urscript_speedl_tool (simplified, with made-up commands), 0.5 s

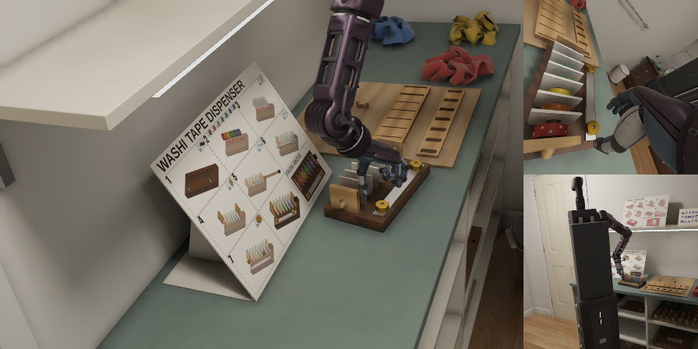R 132 700 1029, 2 100 -4, 94 0 35, 51, tips 13 8 104, 20 72 106, 5 72 105, -8 34 55, -18 34 49. Base. Camera 785, -7 53 85, 99 14 0

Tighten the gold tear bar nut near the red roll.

speedl(in_tool([-0.068, 0.035, -0.085, -0.01, 0.03, -0.35]), a=5)
rq_move(65)
set_thumb([0.000, 0.000, 0.000])
set_index([0.000, 0.000, 0.000])
set_middle([0.000, 0.000, 0.000])
set_ring([0.000, 0.000, 0.000])
set_little([0.000, 0.000, 0.000])
set_base([0.000, 0.000, 0.000])
